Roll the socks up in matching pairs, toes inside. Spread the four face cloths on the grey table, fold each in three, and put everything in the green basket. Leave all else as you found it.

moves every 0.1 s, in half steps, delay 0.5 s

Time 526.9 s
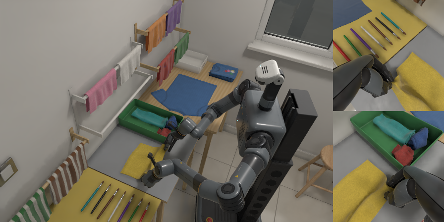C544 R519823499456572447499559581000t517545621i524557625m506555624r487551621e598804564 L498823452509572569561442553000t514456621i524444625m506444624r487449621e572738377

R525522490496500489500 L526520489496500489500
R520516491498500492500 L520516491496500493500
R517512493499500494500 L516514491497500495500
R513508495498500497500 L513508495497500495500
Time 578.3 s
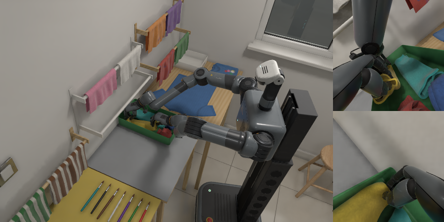C544 R458831569491600501401491510000t521542621i525561625m506557625r487552621e568752587 L501823551467592521578539451000t514456621i524442624m506440625r487446621e544733459

L500500500
hold
hold
R502500499
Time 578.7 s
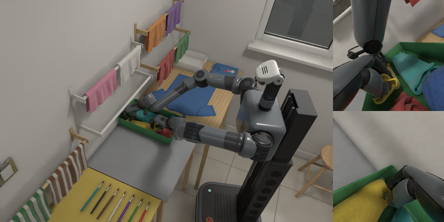C544 R457833570488599501401488510000t521542621i525561625m506557625r487551621e569755586 L501828552467592521578539451000t514457621i524442624m506440625r487446621e543739459

Rt499518492i499483493m500492496r500502500 L502498499500502500500t506484493i499513495m500508497r500499500
R503500501t497502499i499493497m500500498r499507500 L503496498t504500500i500503499m500502499r499494500
R502498499499500503500t496493502i500498499m500502499r499508500 L505494497t503509503i500498500m500499500r499493500
R502498499t496485502i500504499m500508499r499509500 L505494497500502500500t503517503i501491500m500493500r499493499
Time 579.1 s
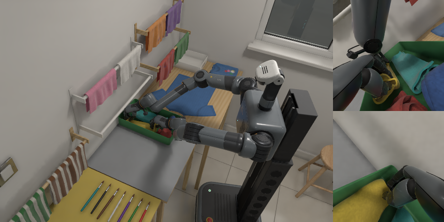C544 R457833570488599501401488510000t521542621i525561625m506557625r487551621e569755586 L501828552467592521578539451000t514456621i524442624m506440625r487446621e543739459

R502496499499500503500t496490502i500501500m500503500r500505500 L507490496t503512502i500496500m500498500r500497500
R500484500501498506500t497485501i501507500m500507500r499508500 L511474491501500502500t501512501i501493500m500494500r499493500
R497472499501500509500t498491500i500502500m500502500r500504500 L515458487502500503500t500502500i500499500m500499500r500496500
R497462499502500511500t500491500i501505500m500505500r499506500e510488517 L518446483502500503500t499505500i501494500m500493500r499491500e495454480
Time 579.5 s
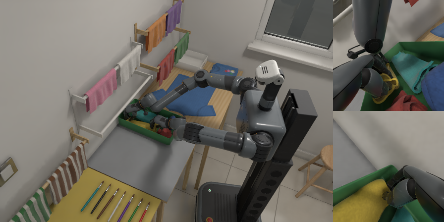C544 R457833570487599501401487510003t519540622i525560625m506559625r487556621e570756587 L501828551467592521577539450003t515460622i525441625m506440625r486442621e543738458

R499460498502500511500t501500500i500502500m500502500r500502500e511486519 L519444477502500503500t499504500e496448477
R501464497500502512500t501501500i500504500m500503500r500504500 L521450472502496503500e499456475
R507474496500502512500m500502500 L519460466502494503500t500502500i500498500e499468470
R510480494503502512500 L514466460502492503500e500470468
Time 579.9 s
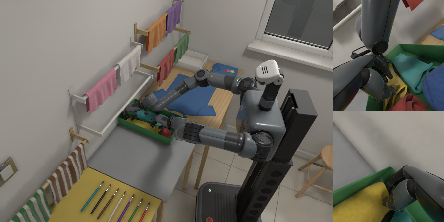C544 R457830570483598501402483510023t515525624i525565625m506565624r486565621e571755589 L504822550466591522576540450023t517474624i525434624m506434625r486435621e542734455

R514480492503504512500t501499500i500502500m500502500r500502500 L512470454502492503500e501472465
R521484488502504511500 L510474446502492503500e501476462
R522486487502502511500 L509480444502494503500e502478460
R513492490501500509500 L507490464501496502500
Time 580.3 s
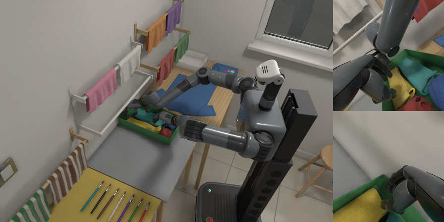C544 R457821569473596503404473511027t516524624i525569625m506568624r485569621e574754594 L508810543463590523577544453032t517477624i526429625m506429625r485429621e542725449

R503498498499500503500
hold
L498500501
R506500499498500501500 L499496498502500499500
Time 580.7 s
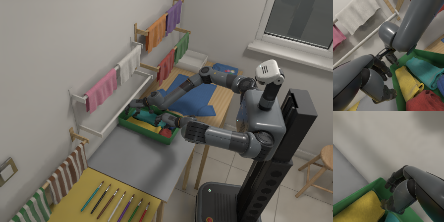C544 R461818567466594505407465513029t517524624i526570625m506570624r485570621e579756598 L510805532459588523578547458032t517477624i526429625m506429625r485429621e542719440

R534494494491504505500 L498480489512498497500
R561490490484508509500 L498462480525494495500
R573484490482508513500 L496454477528494493500
R573480490480508514500e562502538 L493456476528494493500e505520428
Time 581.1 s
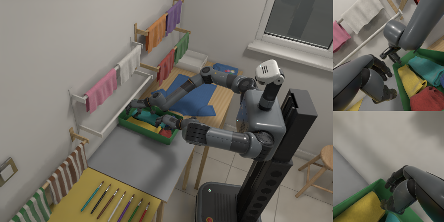C544 R461818567465593505407464513030t517524624i526570625m506570624r485570621e580756598 L510805531459588522578547458032t517477624i526429625m506429625r485429621e542719439

R568478490479508512500 L492458479530494492500
R562478492479510512500 L491460480530492492500t500499500i500501500m500501500r500501500
R558476496481510511500 L494460482530494492500
R556474500481508511500 L495460484530494492500e512520449
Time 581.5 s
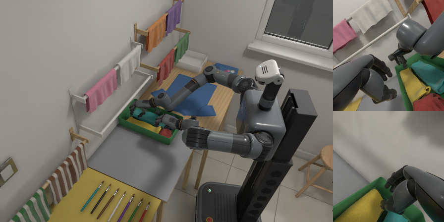C544 R472815565459591497411460521030t517524624i526570625m506570624r485570621e590758605 L510798528461586534581549468032t517477624i526429625m506429625r485429621e543719430

R548472502479508512500 L495460487528494493500e512532454
R540470505479508512500 L494462490528494493500e512540454
R532468507479510512500 L495464491526494492500e512538461
R529466511478510513500 L494464494524494493500e511540468
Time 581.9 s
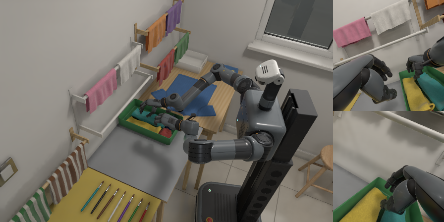C544 R487809563449585486417456535030t517524624i526570625m506570624r485570621e602758612 L508787524464577553586550485030t517477624i526430624m506430625r485430621e545723416

R529462513476510514500 L491466496523496496500e511538475
R528458512476510514500 L489466497520496495500e509536476
R526454513477510516500 L486466499520496495500e507536484
R526450513477510516500 L485470502520496495500e505538493
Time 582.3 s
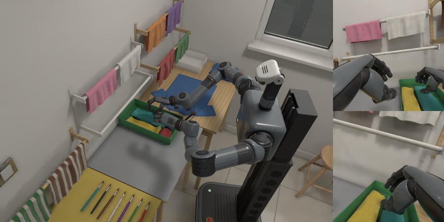C544 R495803564441578478423455546030t517524624i526570625m506570624r485570621e612756615 L508780522466568564589546498030t517476624i526430624m506430625r485430621e548730406

R524446514478510513500 L480470502520494495500e504538495
R522444515478510513500e533482504 L479468503522494494500e505542497
R521442516476512514500e538496501 L478468506522496494500e504544500
R520442518477512516500e539502500 L478468506522496494500e503540505
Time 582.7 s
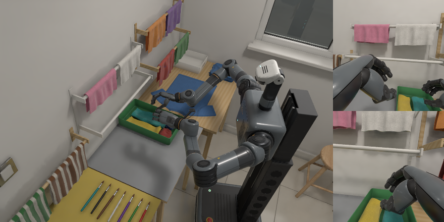C544 R501793567431566470432456559030t517524624i526570625m506570624r485570621e620752617 L505772522466559574590542508030t517476624i526430624m506430625r485430621e550738401

R518440519479510515500e538508499 L476468507521494497500e502542511
R515440519478510513500e537516497 L474466508521494497500e501544513
R515440519476510514500e536530495 L474466511522496494500e501544518
R513438522477512516500e533548490 L472464512522496494500e501546522
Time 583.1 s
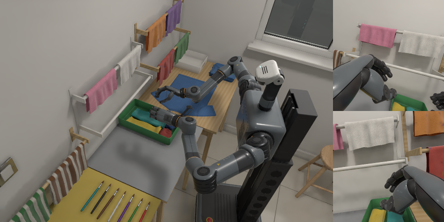C544 R506780570422552465442462572030t517524624i526570625m506570624r485570621e628748619 L500764523466548581592536517030t517476624i526430624m506430625r485430621e551747401

R507436528479512515500e527560487 L470462513522494494500e502552531
R502434531479510515500t500501500r500499500e515568482 L465462516522494494500m500501500e502558543
R493432536479510515500i500499500m500499500e499576478 L458462520525494495500e502560555
R484428540479510515500i500501500m500501500e479580475 L454460524525494495500t500499500r500501500e503558565
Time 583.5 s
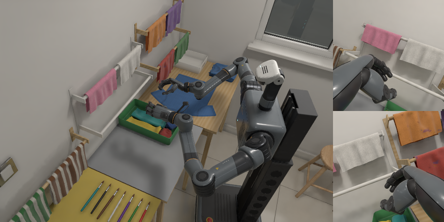C544 R510764575414535463453471583030t517524624i526570625m506570624r485570621e637751618 L494756525464534587592528527030t517476624i526430624m506430625r485430621e551756403

R477424544479512515500i500499500m500499500e461576472 L449458527527494494500i500501500e503552577
R478430543479510512500e451566471 L451462526524494493500e504540579
R487456526488506507500e466542481 L471476517514496496500e502524552
L491492505
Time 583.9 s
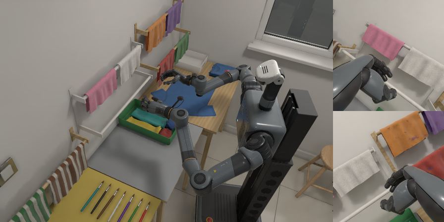C544 R509749583408519466462482591029t517524624i526570625m506570624r485570621e640765614 L486746529462520590592518535030t517476624i526430624m506431625r485430621e551768412

hold
hold
R500500500
hold
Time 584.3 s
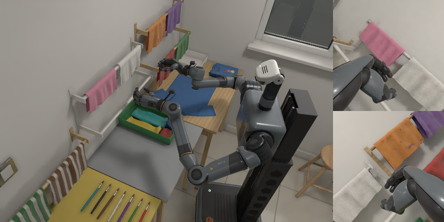C544 R505737590405509469468490594028t517524624i526569625m506569624r485570621e632778609 L477740534460509591592510539028t517476624i526431624m506431625r485431621e552776427

R498500501
R498500501 L500500500
hold
hold
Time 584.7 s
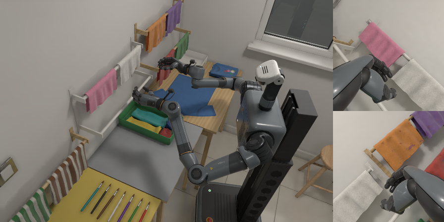C544 R506736590405509470469490594028t517524624i526569625m506569624r485570621e632778609 L477740534460509591591510539028t517476624i526431624m506431625r485431621e552776427

R472502507t500498500i500501500m500502500r500501500 L478502510t500501500i500499500r500499500
R445504516t500497500i500503500m500503500r500503500 L456506521m500499500
R435506519e451496499 L448508526
R439508519t500498500m500502500e455494498 L450506525t500502500i500499500m500498500r500499500
R448504518t500497500i500503500m500503500r500502500e457496497 L455502522t500501500i500499500r500499500e494492541
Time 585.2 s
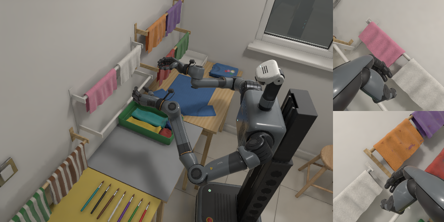C544 R505736590405509469469490594028t517524624i526569625m506569624r485570621e632778609 L477740534460509591591510539028t517476624i526431624m506431625r485431621e552776427

R454500517r500502500e460496495 L460500519e498498545
R457500518r500502500e465496495 L460500519
R457502518e466496494 L460502519
R462504518e471496494 L462502518
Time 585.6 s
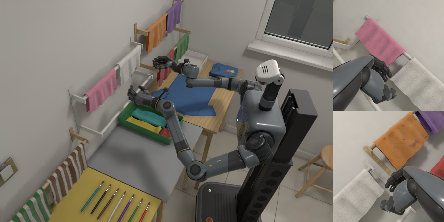C544 R492738594405509469469490594033t517522624i526572625m506572624r485572621e621778608 L467741539460509591591510539030t517477624i526430624m506430625r485430621e550774434

R465502516t500499500i500501500m500501500r500501500e474496494 L463500517
R469500514e474496494 L468500516
R475500512e478496494 L471500514
R486498508e488500495 L482500508
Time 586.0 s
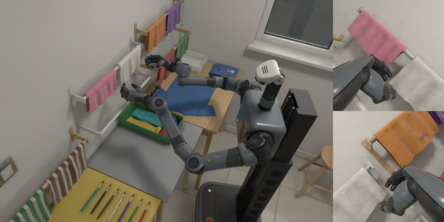C544 R483738597405509469469490594038t517520624i526574625m506574624r485574621e613777607 L459741543460509591591510539032t517477624i526429625m506429625r485429621e549772443

Re497500499
R502500499
hold
hold
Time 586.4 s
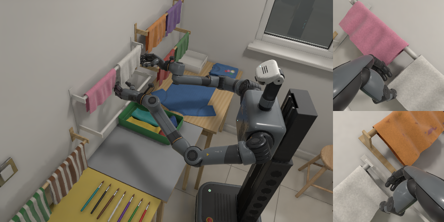C544 R475739601405509469469490594040t517519624i526575625m506575624r485575621e607776606 L450741547460509591591510539032t517477624i526429625m506429625r485429621e548767450

hold
L500500500
hold
R501498497
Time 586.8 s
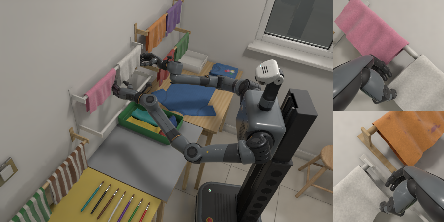C544 R474738601405509469469490594040t517519624i526575625m506575624r485575621e607776606 L449741547460509591591510539032t517477624i526429625m506429625r485429621e548767451

hold
hold
hold
hold
R498500492t500502500i500499500r500499500 L505500509t500499500i500501500m500501500r500501500
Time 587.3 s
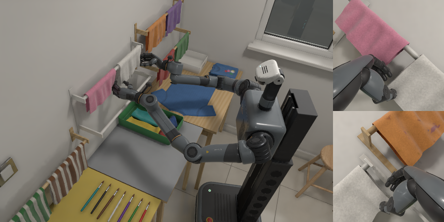C544 R474739601405509469469490594040t517519624i526575625m506575624r485575621e607776606 L449741547460509591591510539032t517477624i526429625m506429625r485429621e548767451

R494500485t500507499i500497500m500498500r500497500 L507500517t500498500i500502500m500503500r500502500
R493500483t500501500i500499500m500499500 L508498518t500495499m500501500r501506500
R494498485t500508499i500496500m500498500r500495500 L507498517t500497500m500502500r500502500
R496498486t501518496i499489498m500494499r500495500 L508498514t500495499i500502500r500505500
R498500485t503530490i499483496m500491498 L509500511t501485496i499508498m500505498
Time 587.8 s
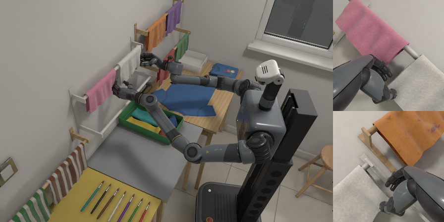C544 R474739600405509469469490594039t517519624i526575625m506575624r485575621e606776606 L450742549460509591591510539031t517477624i526430624m506429625r485429621e548767452

R499500487t503529489i499483495m500489497r500496500 L508500509t503473491i499515496m500509497r500504500
R501498490i499487496m500491498r500495500 L506500506t503471488i499517494m500510496
R501500495t502512496m500493499r500495500e502496503 L505498504i499513496m500508498r500503500
R501500495t502512495i499488496m500495499r500495500 Lt502484493m500506499r500503500
